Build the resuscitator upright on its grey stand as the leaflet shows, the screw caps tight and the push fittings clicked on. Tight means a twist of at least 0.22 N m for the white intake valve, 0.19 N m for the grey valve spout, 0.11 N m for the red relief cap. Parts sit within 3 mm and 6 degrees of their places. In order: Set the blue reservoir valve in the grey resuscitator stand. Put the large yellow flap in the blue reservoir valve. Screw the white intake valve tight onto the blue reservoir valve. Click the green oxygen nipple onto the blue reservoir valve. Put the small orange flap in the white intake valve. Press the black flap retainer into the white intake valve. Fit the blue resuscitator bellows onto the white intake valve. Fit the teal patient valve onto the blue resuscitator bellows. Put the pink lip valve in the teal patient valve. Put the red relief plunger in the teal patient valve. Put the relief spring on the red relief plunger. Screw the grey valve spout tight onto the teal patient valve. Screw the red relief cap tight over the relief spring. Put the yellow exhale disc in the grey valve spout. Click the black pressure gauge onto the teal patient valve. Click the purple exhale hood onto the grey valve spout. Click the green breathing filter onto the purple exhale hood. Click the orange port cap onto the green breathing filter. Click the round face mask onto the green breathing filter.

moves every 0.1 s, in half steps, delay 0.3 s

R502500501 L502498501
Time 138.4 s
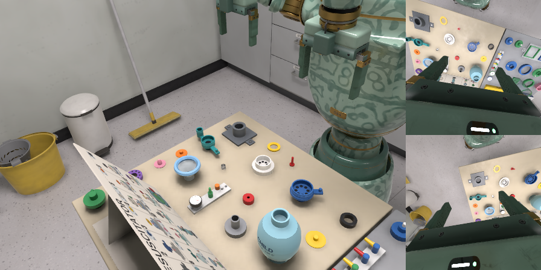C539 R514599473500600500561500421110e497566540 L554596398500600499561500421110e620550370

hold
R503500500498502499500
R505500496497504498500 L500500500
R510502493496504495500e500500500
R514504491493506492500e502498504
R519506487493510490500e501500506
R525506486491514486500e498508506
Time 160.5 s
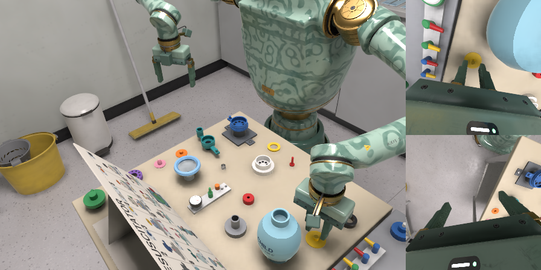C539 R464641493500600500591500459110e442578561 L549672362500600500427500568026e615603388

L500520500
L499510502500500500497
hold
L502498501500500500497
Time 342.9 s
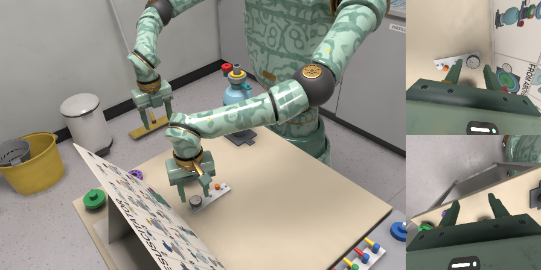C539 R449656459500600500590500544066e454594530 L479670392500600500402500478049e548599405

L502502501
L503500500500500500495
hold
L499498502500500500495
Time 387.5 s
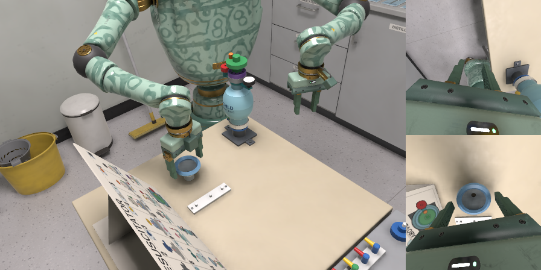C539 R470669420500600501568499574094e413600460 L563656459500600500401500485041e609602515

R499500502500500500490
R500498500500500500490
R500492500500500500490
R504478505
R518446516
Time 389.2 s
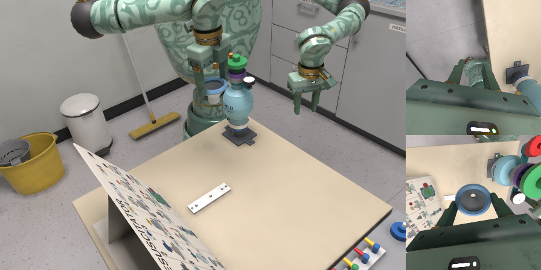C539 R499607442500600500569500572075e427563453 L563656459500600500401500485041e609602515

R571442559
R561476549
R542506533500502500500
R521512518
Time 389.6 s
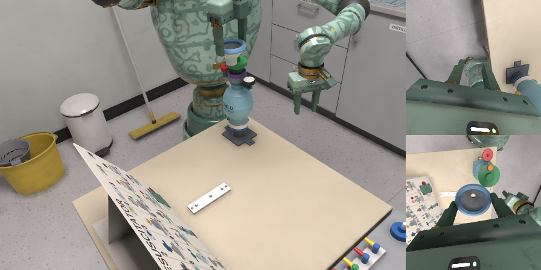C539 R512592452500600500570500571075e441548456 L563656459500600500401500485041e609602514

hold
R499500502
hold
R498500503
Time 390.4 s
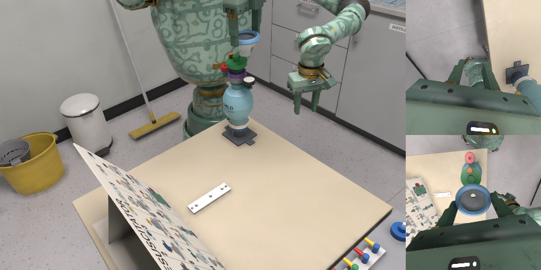C539 R517594458500600500571500571075e445547457 L564656459500600500401500485041e609602515

R488508513501500498500
R496508505
R499510502
R499512502
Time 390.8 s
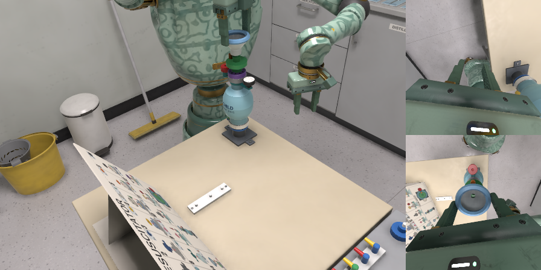C539 R512595463501600500571500571075e440547457 L564656459500600500401500485041e609602515

R500514500
R500518500
R500516500
R500510500
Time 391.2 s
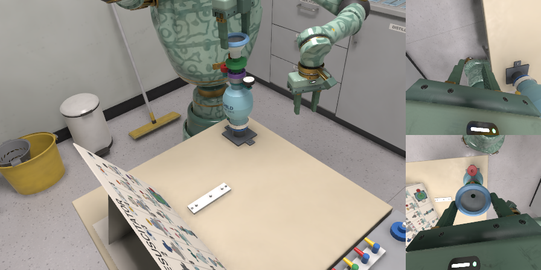C539 R512598463501600500571499571075e440549456 L564656459500600500401500485041e609602515

R499506502
R499508502
R500512500
R500514500
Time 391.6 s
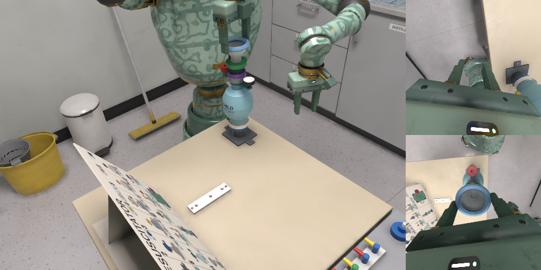C539 R512600463501600500571499571075e440551456 L564656459500600500401500485041e609602515

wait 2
R497522500
R497530500
R498532499
R498528499
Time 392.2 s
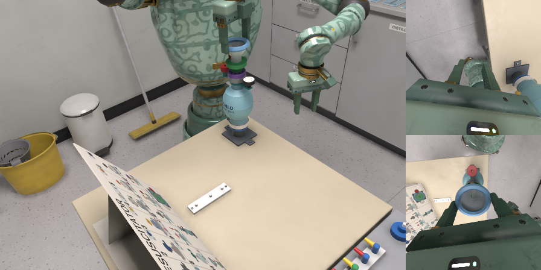C539 R512600463501600500571499571075e440551455 L563656459500600500401500485041e609602515

R497512500
R497498500
R499488502e504498501
R499482502
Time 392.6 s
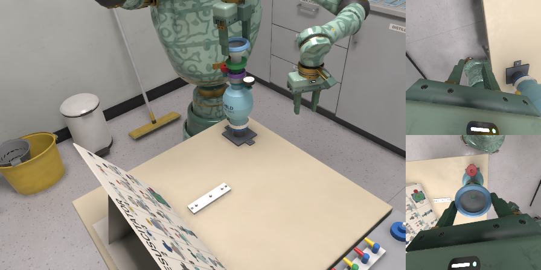C539 R512602463501600500571499570075e440551455 L563656459500600500401500485041e609602515

R499484504
hold
R499494502
R500496500
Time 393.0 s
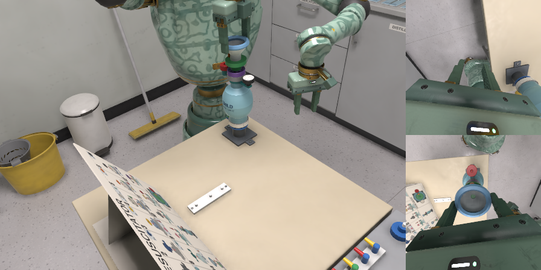C539 R512600463501600500571499571075e440551455 L564656459500600500401500485041e609602515

hold
hold
R499498502
R499506502
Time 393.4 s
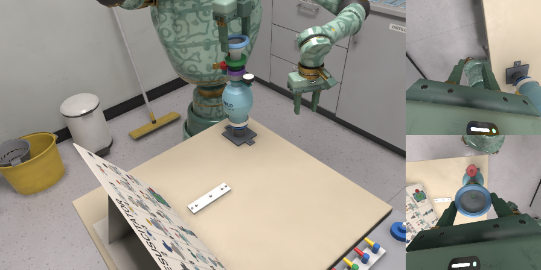C539 R512599463501600500571499571075e440551456 L564656459500600500401500485041e609602515

R499514502
R499512502
R499506502499500502512
hold
R500500500
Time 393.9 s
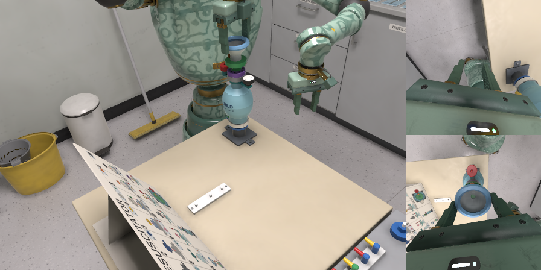C539 R512602463501600500571499571075e440552455 L564656459500600500401500485041e609602515

R500492500
R499486502
R499476502
R494466498
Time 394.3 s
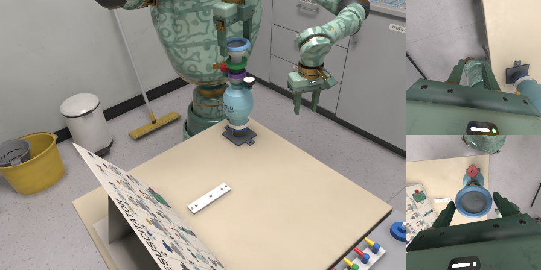C539 R512602463500600500571500571087e440551455 L564656459500600500401500485041e609602515

R465456487
R430452471
R399468459
R384488452e390518512
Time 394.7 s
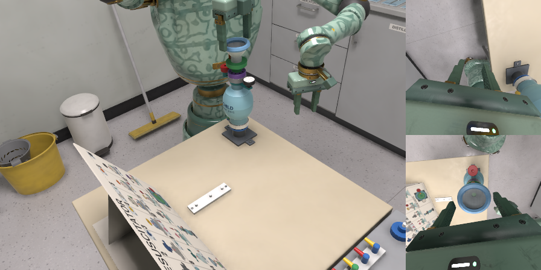C539 R510596463500600500571500571087e437547457 L564656459500600500401500485041e609602515

R380504450e389530516
R389512452502500501500e401534520
R414516465e427530519
R440516476
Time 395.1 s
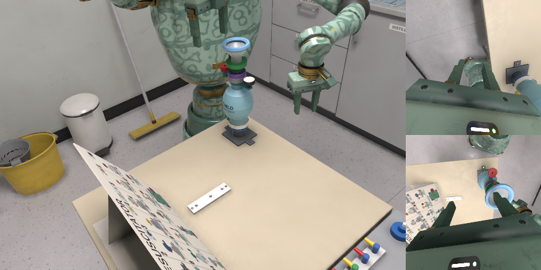C539 R486591452501600500571500571087e415549460 L563656459500600500401500485041e609602515

R471512489
hold
hold
hold
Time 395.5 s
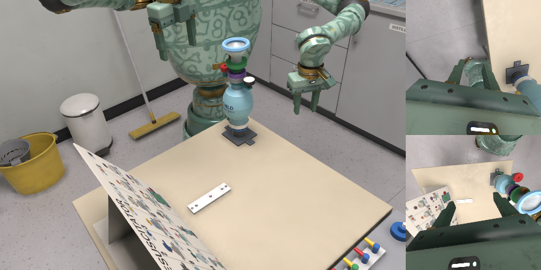C539 R473594447501600500571499571087e404554463 L563656459500600500401500485041e609602514

hold
hold
hold
hold
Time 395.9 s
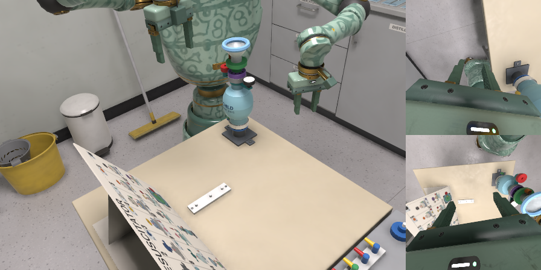C539 R472594447500600500571500571087e404554463 L564656459500600500401500485041e609602514

hold
hold
hold
hold
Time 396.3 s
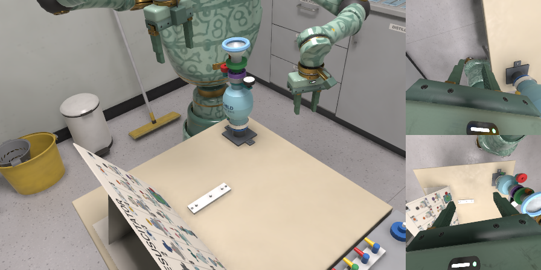C539 R472594447500600500571500571087e404554463 L563656459500600500401500485041e609602514

hold
hold
hold
hold
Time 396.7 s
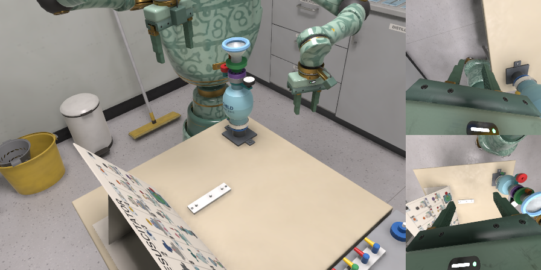C539 R472594447500600500571500571087e404554463 L563656459500600500401500485041e609602514

done
